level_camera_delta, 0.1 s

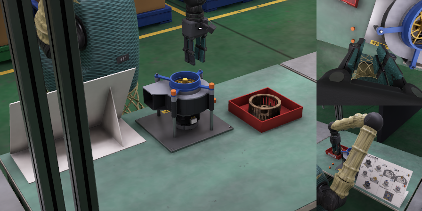R 99 777 1745, -1 100 -1, -83 -1 -56, 32. Base. Camera 987, -2 49 87, 100 4 0

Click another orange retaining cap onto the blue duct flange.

R516531540501500499501 B500500500
